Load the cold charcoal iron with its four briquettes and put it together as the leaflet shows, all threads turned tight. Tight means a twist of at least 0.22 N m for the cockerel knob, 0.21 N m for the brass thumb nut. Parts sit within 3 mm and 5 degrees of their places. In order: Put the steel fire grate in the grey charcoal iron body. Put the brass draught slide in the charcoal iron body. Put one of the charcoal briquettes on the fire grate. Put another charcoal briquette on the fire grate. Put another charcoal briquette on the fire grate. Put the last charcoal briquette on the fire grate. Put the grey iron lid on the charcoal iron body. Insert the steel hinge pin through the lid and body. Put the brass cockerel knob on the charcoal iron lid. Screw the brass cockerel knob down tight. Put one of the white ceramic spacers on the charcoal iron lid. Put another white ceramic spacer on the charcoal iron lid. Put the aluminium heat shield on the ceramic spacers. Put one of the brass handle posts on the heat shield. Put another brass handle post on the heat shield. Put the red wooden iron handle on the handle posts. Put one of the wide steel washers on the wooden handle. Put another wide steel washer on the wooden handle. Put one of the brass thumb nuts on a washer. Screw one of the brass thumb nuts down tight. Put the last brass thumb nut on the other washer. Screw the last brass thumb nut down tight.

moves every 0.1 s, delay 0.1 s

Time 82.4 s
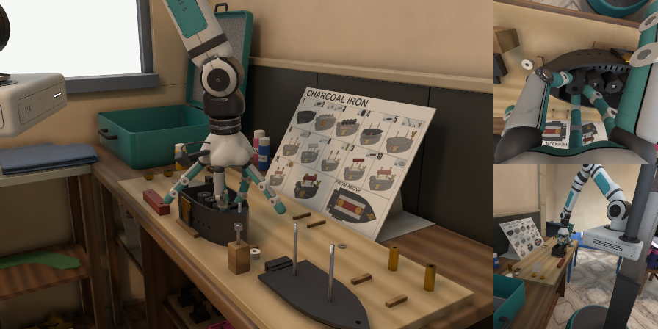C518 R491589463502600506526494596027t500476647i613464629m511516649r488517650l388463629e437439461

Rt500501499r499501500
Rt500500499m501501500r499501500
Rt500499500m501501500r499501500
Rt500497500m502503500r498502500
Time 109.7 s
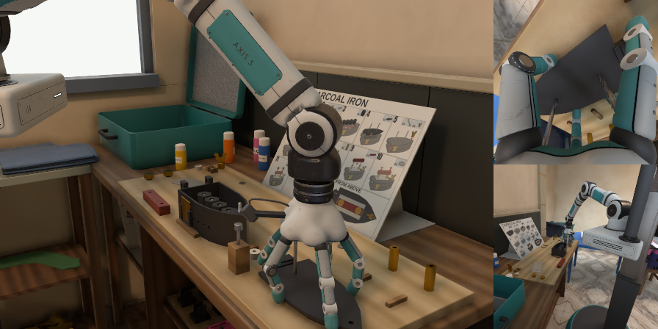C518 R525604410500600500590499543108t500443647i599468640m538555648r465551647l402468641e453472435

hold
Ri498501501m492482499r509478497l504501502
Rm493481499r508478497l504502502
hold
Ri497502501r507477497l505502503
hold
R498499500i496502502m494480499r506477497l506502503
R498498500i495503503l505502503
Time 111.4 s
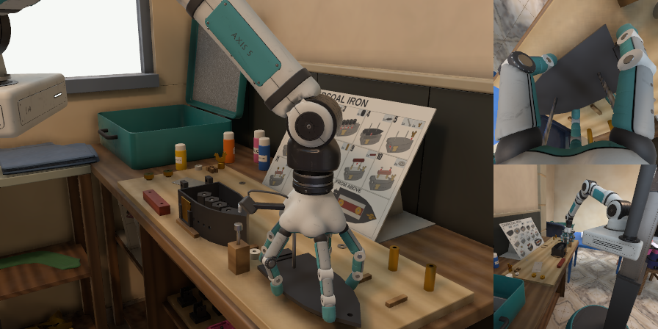C518 R524600410500600500590500544108t500442646i591469644m538555648r464550647l404467641e452469436

Rm497480499r505476497l506503503
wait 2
R499493500
R499488500t500524495m498480499r504476497
R499479500
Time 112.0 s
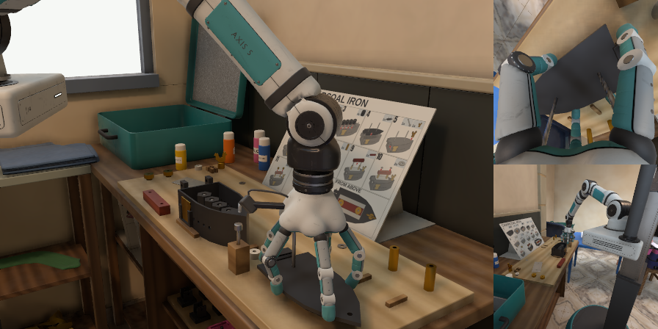C518 R524600410500600500590500544108t500442646i591468644m538554648r464550647l405467642e452469436

R499472500
R499464500
R499458502m499480499r503475497
R497455505
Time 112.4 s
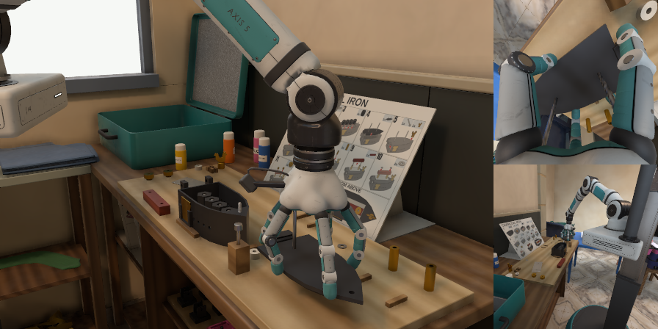C518 R524587410500600500590500543108t500442646i591468644m539554648r464550647l405467642e448459438

R494459511
R488472523500499500500
R482486535
R480494540500498501500t500525495m500480499r502475497
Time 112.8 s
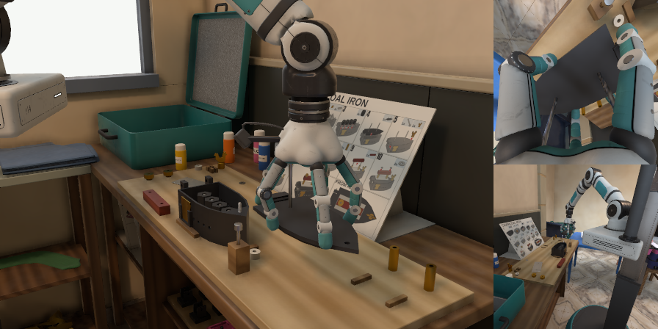C518 R521573417501600500590499544109t500442646i591468644m539554648r463550647l405467641e442448443

R480495540
R480495540501499500500
R480496540501499500500
R480496539500498500500t500524495m501480499
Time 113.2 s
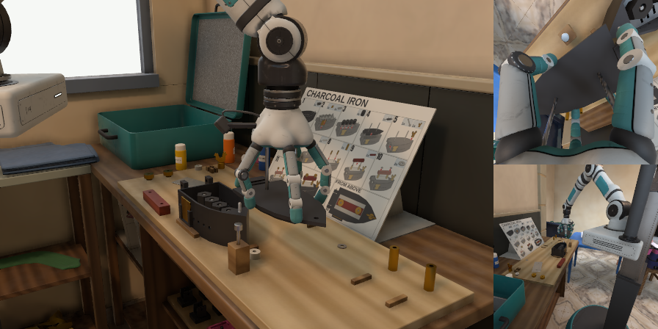C518 R513573433501600500589500546109t500442647i591468644m539554648r463550647l405467642e438442450

R480496539500498500500
R480496539501498501500
R480496539
R480496539501499500500
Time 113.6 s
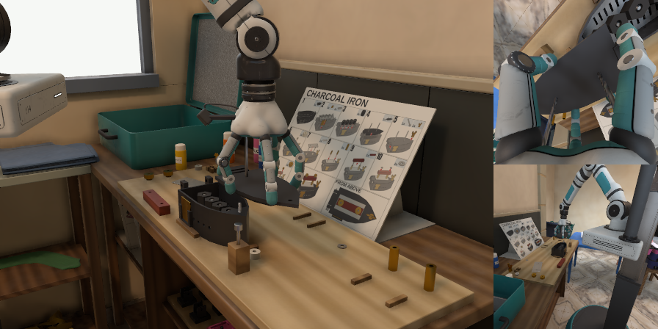C518 R504573453500600500588500548109t500442646i591468644m539554648r463550647l405467642e433435460

R479496539500498500500
R480497538t500525495m502481499r502475496
R482498536
R484501530501499500500
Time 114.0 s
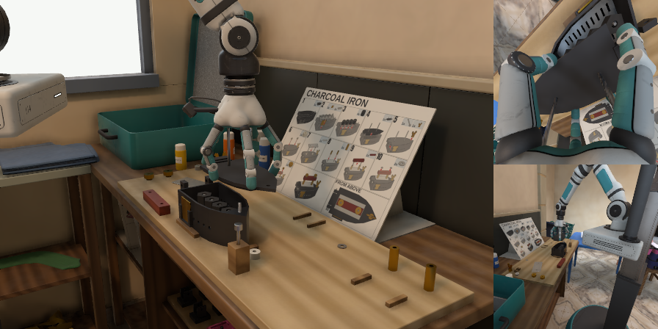C518 R496572469501600499587500550109t500442647i591468644m539554648r463550647l405467642e429433466

R488503523
R492503513
R496503505
R498500501
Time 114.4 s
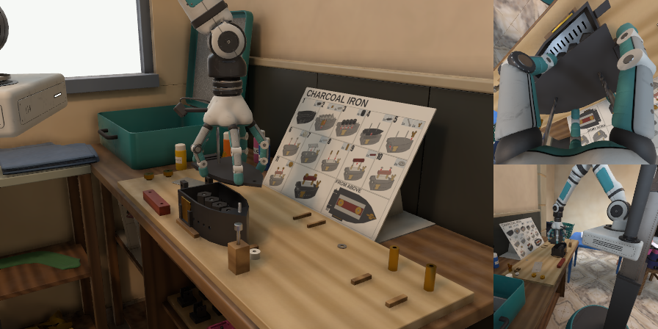C518 R491575479501600499586500551109t500442647i591468644m540554648r463550647l405468642e428432471

hold
hold
R499497499
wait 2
R500497498
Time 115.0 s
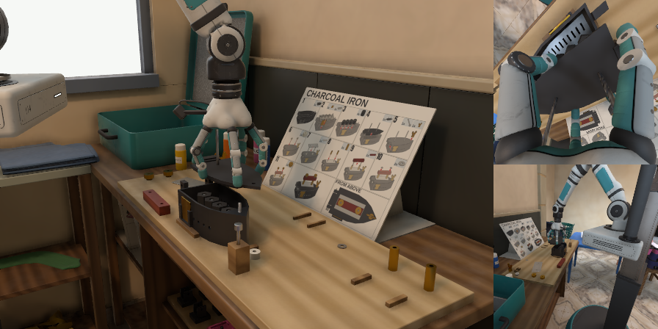C518 R491576480500600500586500551109t500442647i591468644m540554648r463550647l405468642e428432471

Rt500524495m503482499r501475496l505503503
R499497498
hold
hold
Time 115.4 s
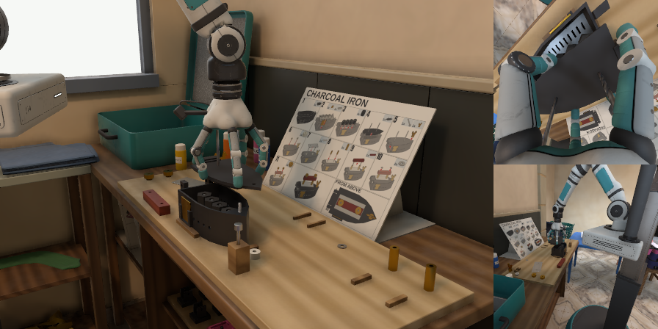C518 R491576480500600500586500551109t500442646i591468644m540554648r462550647l406468642e429433471

R499496499
Rt500525495i511497493l490497493
Ri512496492l488496492
Ri513496492l488496491
Ri512496491m501483499l488496490
Ri511497491l489497490
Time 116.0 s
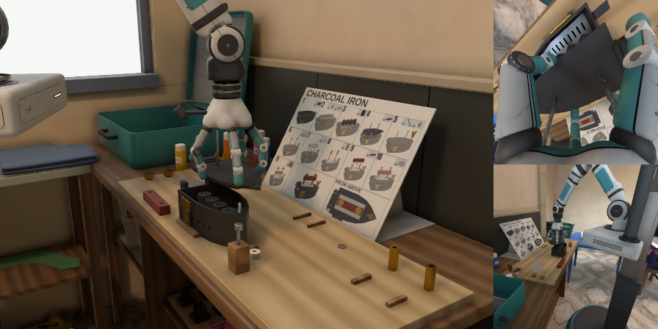C518 R491576480500600500586500551110t500441647i605464635m541553648r462549647l394464634e429433471

Ri505499496r503476497l493498494
Ri505499496m500483499
Ri504499496
hold
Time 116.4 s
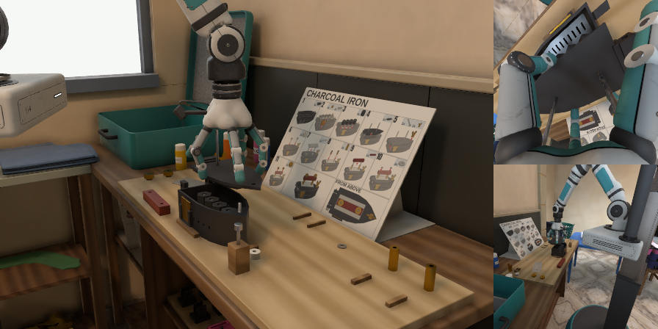C518 R491576480501600500586500551110t500441647i613462628m541553648r462549647l385461627e429433471

hold
R495498497
R491500494
R486502491
R484504489
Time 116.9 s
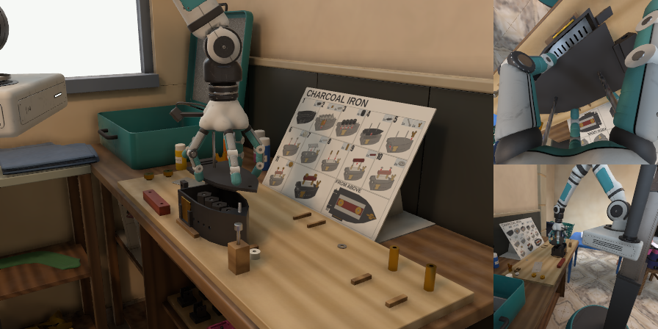C518 R488577478501600500586500551110t500441647i613461628m541553648r462549647l385461627e428432470

R487506492
R494507496500501499500
R498506499
R499504499
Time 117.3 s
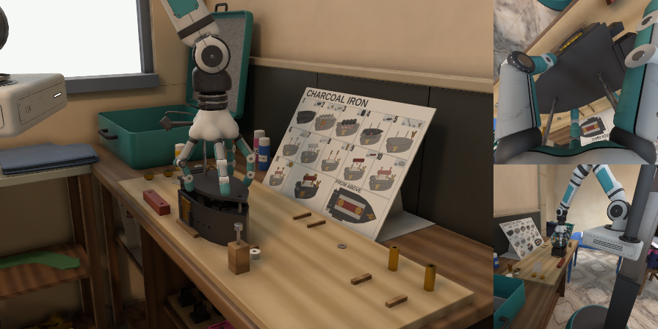C518 R485582476501600500587499550110t500441647i613461628m541553648r462549647l385461627e429433470

R499503499
R499503499
R499503499
R499504499
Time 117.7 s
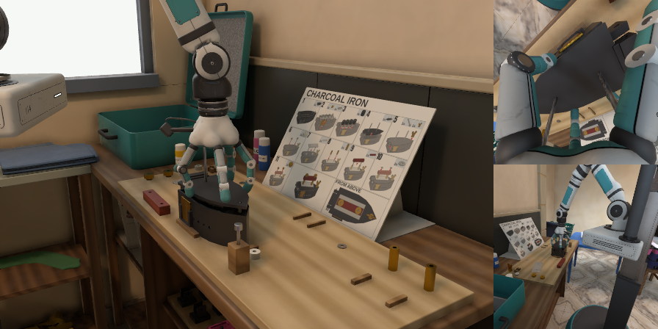C518 R485585476501600500587499550110t500441647i613461628m541553648r462549647l385461627e431434470

R499504499
R499502499
R499499499
hold
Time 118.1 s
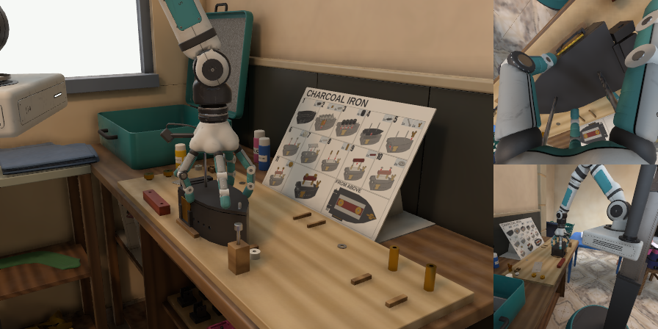C518 R484587476501600500587499550110t500441647i613461628m541553648r462549647l385461627e433436470

R499497499
hold
R499499499t500520497m497490500r506484499l503501502
Rt500507500i501500499m500496500r501494500l501500501
Rt500499500i501500500m501500500r499500500l499500499
Rm501500500r499500500
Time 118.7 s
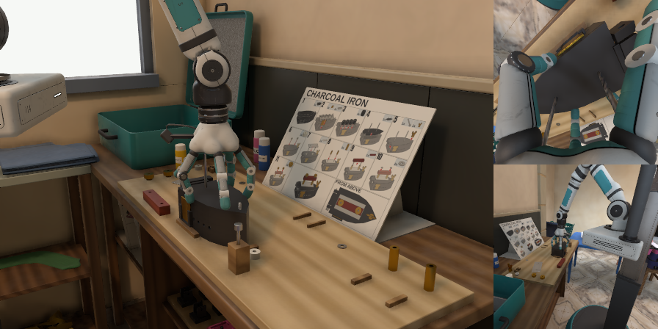C518 R485587476501600500587499550111t500440647i613462628m541554648r462550647l387462628e433436470

Rm501500500r499500500
Rt500499500i500500501m501501500r499500500
Rt500498500m503502500r498502500
Rt500491500m505507500r495506500l500500501
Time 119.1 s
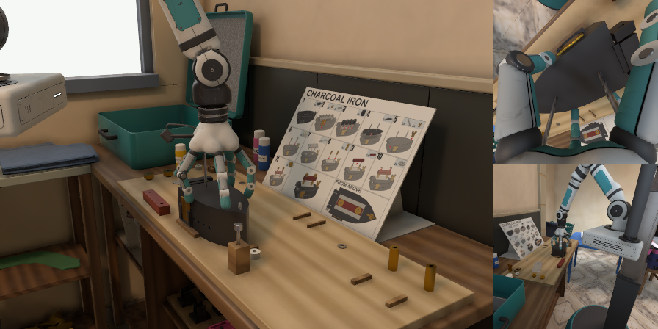C518 R485587475501600500587499550114t500438647i614461628m542555648r461551647l386462627e433436470

Rt500487500i499501501m506510500r494509500l500501501
Rt500488500i500501500m505509499r496508499l501501502
Ri501501499m502505499
Ri503500498
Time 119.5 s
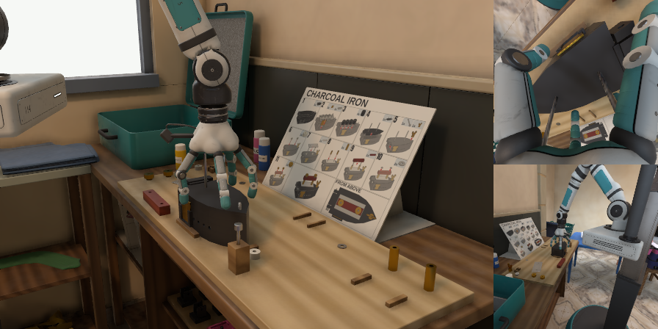C518 R484587475501600500587499550138t500425647i610463631m548565647r456560647l386462628e433436470

Rm499500500r500501500
Rm499499500
R499498499i501500499m498498500
R499492499m498497500
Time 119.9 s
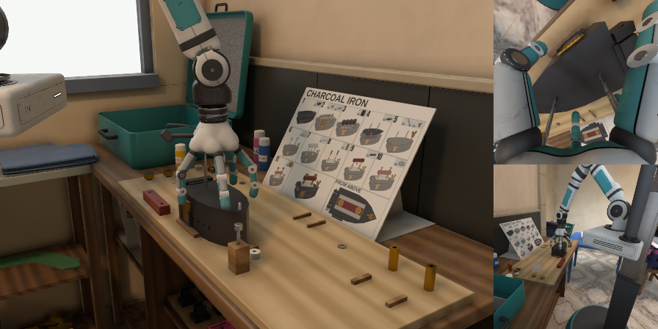C518 R484587475501600500587499550140t500424647i613463629m548565647r455561646l387463629e433436470

R499485499
R499482499m498498500
R499484499
R500490500
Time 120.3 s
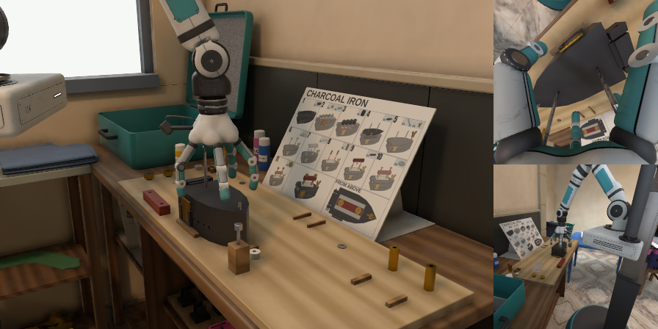C518 R484582475501600500587499550137t500424647i613463629m546563647r455561647l387463629e429433469

hold
hold
hold
R499490499t500501500m500499500r501498500
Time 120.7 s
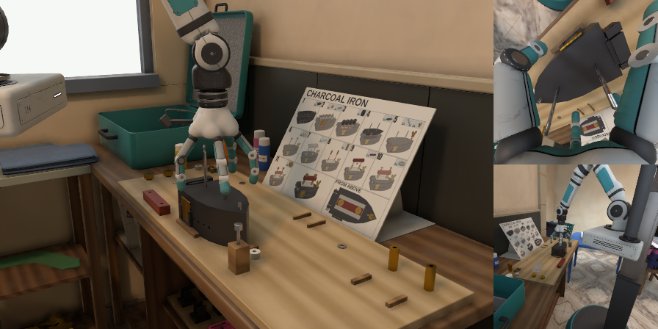C518 R485580476501600500587499550137t500424647i613463629m545562647r455561647l387463629e428432469

R499478499t500504500m498496500r503496500
R499462499t500508500m496494500r505493500
R499450496500498500500t500510500m494492500r506492500
R503452483500487501500t500509500m493491500r507491500
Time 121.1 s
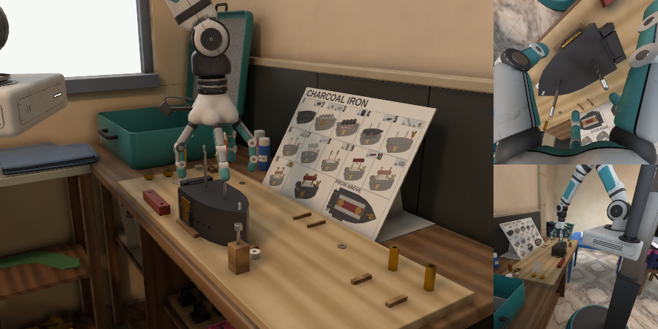C518 R485567476502600500586499550125t500430647i613463629m542557647r459556646l387463629e417425468

R507463468500475501500t500506500m493491500r507491500
R510480460500466501500t500505500m494491500r507491500
R510493458500462501500t500505500m494491500r507491500
R509499460499459500500t500507500m493491500r507490500
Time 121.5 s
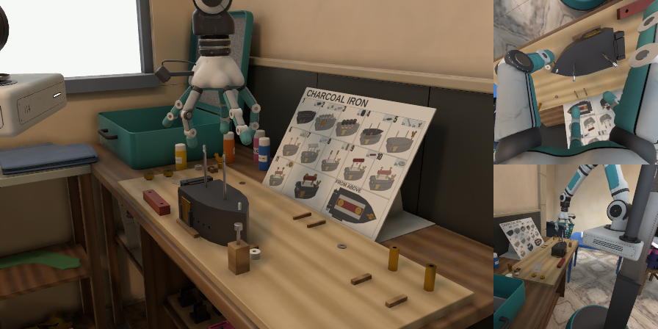C518 R488554462501600501559499581101t500438647i613463629m534547647r467545646l387463629e413423462

R508500461499458500500t500508500m493491500r507490500
R508499462499458500500t500508500m493491500r507490500
R508501463499458500500t500509500m493490500r507491500
R508506464499457500500t500510500m493490500r507491500
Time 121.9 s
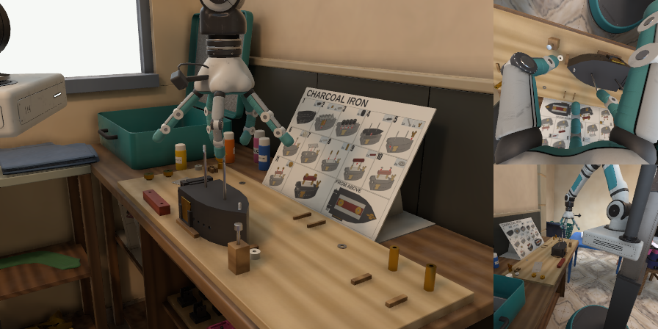C518 R492554445500600500499500600076t500448647i613463629m526536647r476534647l387463629e417425456

R508512465500457500500t500511500m493490500r507491500
R507525471500459499500t500511500m493491500r507490500
R504537480500461499500t500511500m493491500r507490500
R501534489499471500500t500511500m496495500r503495500
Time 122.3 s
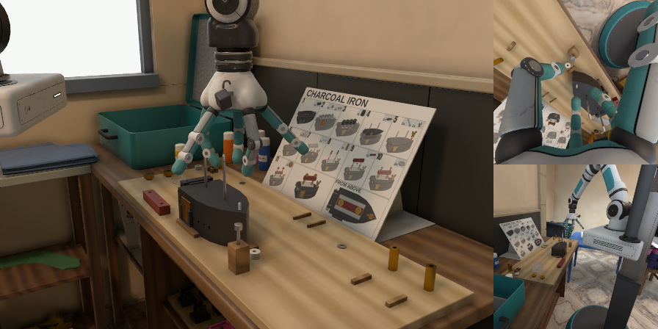C518 R496563431500600501440499580049t500462647i613463629m518525647r484523647l387463629e426431449

R500524495499483500500t500511500m496494500r503496500
R499512499500492499500t500511500
Rt500506500
Rt500503499m499498499
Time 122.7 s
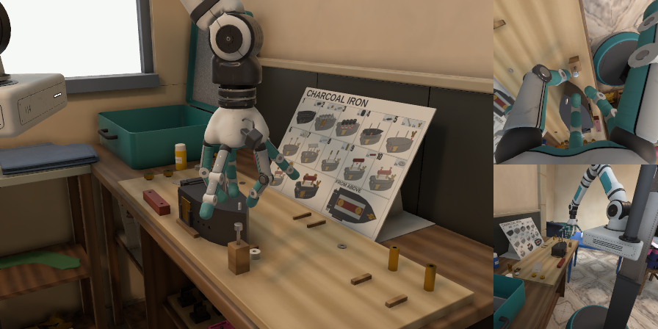C518 R496572429500600501422500563030t500475647i613463629m513518647r487518647l387463629e429435448

Rt500503499
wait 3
Rt500500501
hold
R499499501
hold
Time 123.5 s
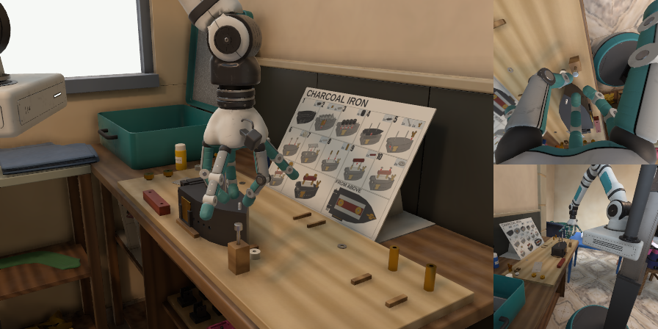C518 R496572429500600500423500563026t500479647i613463629m512517646r488518647l387463629e429434448

R499499500
hold
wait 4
R499507499
R499516499
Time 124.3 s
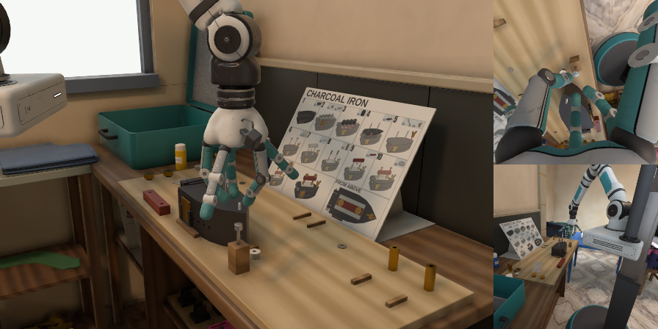C518 R496573429500600500423500563026t500479647i613463629m512517646r488518647l387463629e430435448

R500522499
R500523500
R499519500
R499512500
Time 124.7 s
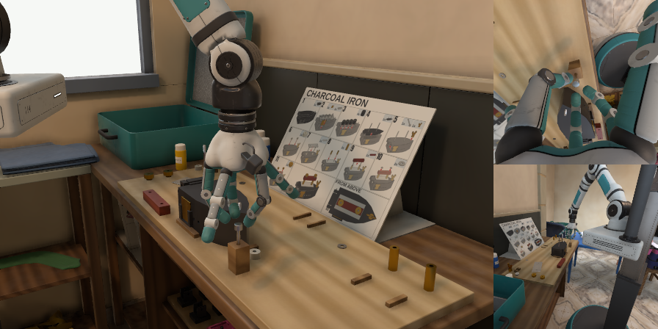C518 R496583429500600500423500563026t500479647i613463629m512517646r488518647l387463629e435440446

R499505500
hold
hold
hold
Rt500508499m497497500r502496500
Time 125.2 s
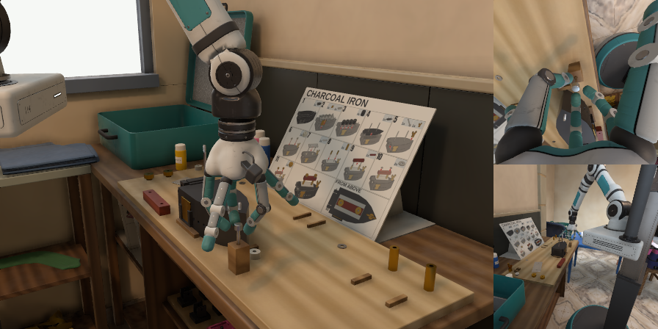C518 R496585429500600500423500563026t500479647i613463629m512517646r488518647l387463629e436441446

Rm496494498r504493497
Rt500509498m495494497r505493496
Rt500511496m495493496r505493496
Rt500511496m495494497r505494497
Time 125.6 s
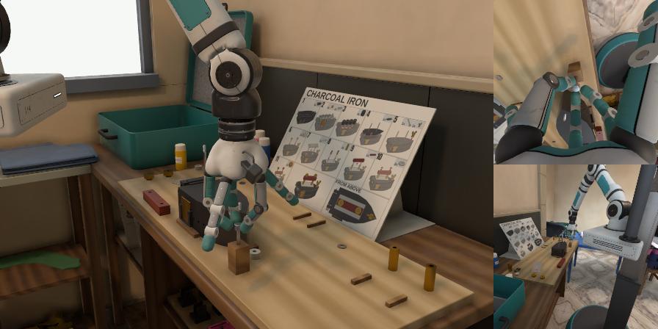C518 R496585429500600500423500563013t500487646i613463629m509512645r491512645l387463629e436441446

Rm495493496
Rt500510496r505494496
Rt500511495
hold
Rr504493496
hold
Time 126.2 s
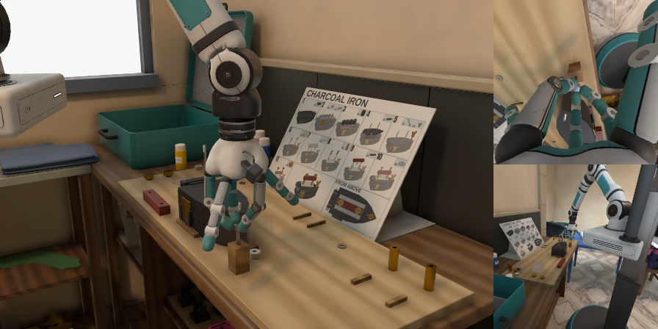C518 R496584429500600500423500563010t500490647i613463629m508512645r492512645l387463629e436441446

hold
R499496500
R499490500
R499481500
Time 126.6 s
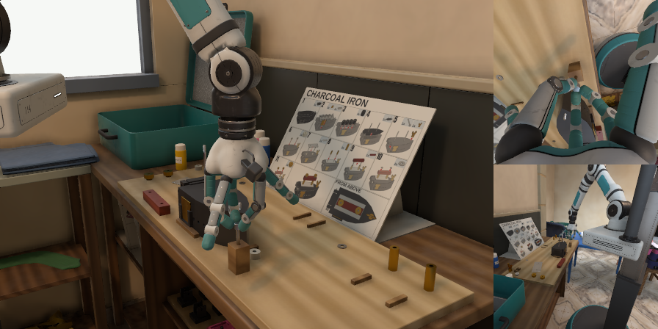C518 R496583429500600500423500563010t500490647i613463629m508512645r491512645l387463629e435440446

R499474500
R499470500
R499472500
R499479500
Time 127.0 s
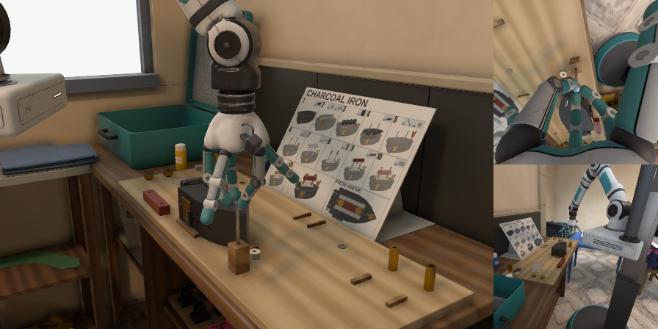C518 R496571429500600500423500563010t500490647i613463629m508512645r491512645l387463629e429434448

R499487500
R500493499
hold
hold
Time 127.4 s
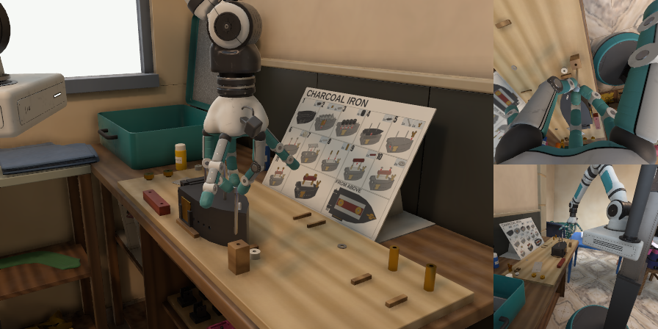C518 R496567429500600500423500563010t500490647i613463629m508512645r491512645l387463629e427432449

hold
B498499500
B493497500
B485493500
B477489500
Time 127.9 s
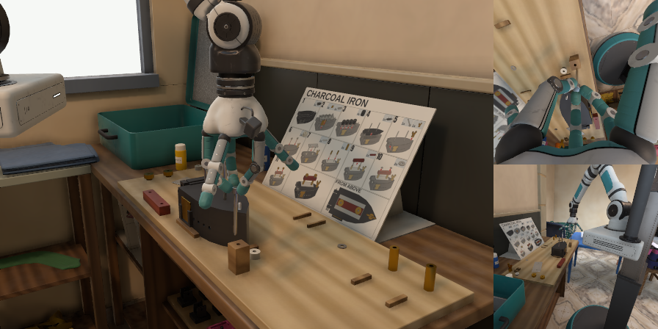C518 R495568428500600500423500563010t500490647i613463629m508512645r491512645l387463629e424432447

B469486500
R498499499 B462483500
B456479500
B451477500
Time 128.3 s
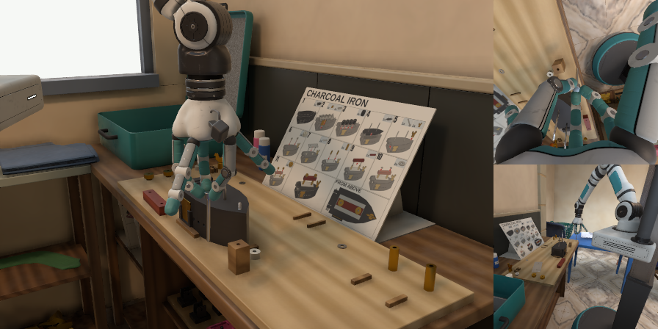C518 R483568421500600500423500563010t500490647i613463629m508512645r491512645l387463629e413432441

B447475500
B443473501
B440472501
B438471500
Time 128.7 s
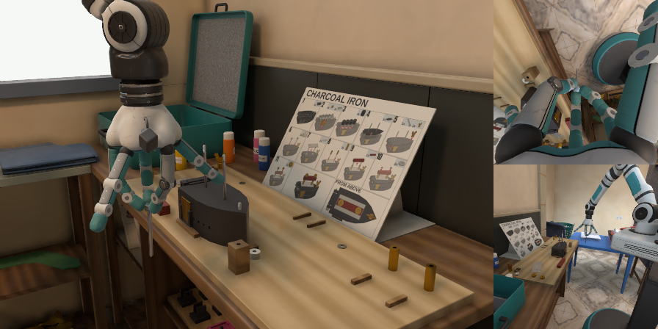C518 R461568408500600500423500563010t500490647i613463629m508512645r491512645l387463629e391432428

B438471500
B438471500
B440472500
B442473500
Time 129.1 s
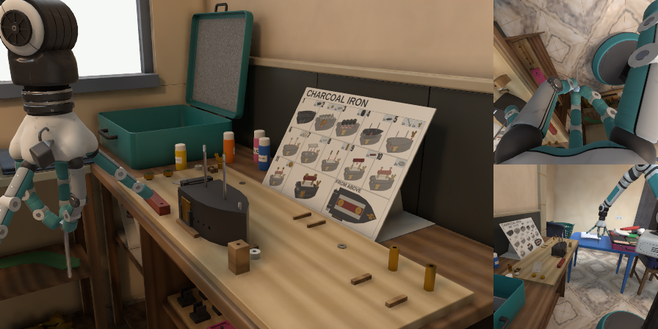C518 R434568393500600500423500563010t500490647i613463629m508512645r491512645l387463629e365432412

B446475500
B450476500
B455479500
B461482500
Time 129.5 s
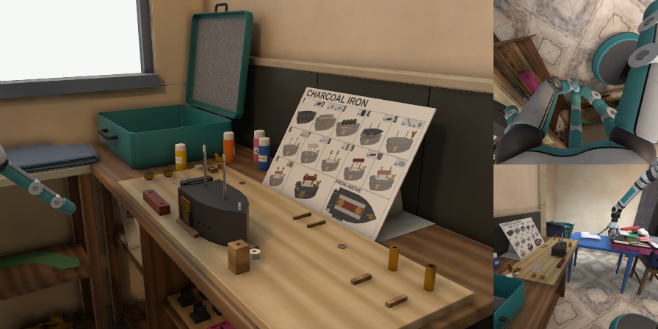C518 R409568378500600500423500563010t500490647i613463629m508512645r491512645l387463629e337433396

B468485500
B475488501
B482492501
B490496500
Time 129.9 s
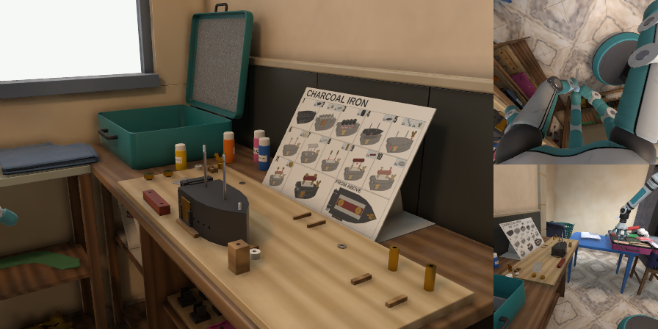C518 R397567371500600501423500563010t500490647i613463629m508512645r491512645l387463629e328433390

hold
hold
hold
hold
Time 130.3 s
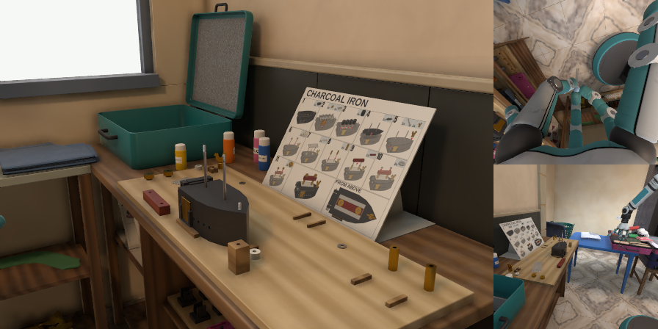C518 R395568370500600500423500563010t500490647i613463629m508512645r491512645l387463629e326433389

hold
R501500502499499498500
R505501505499498496500
R510502509498497493500
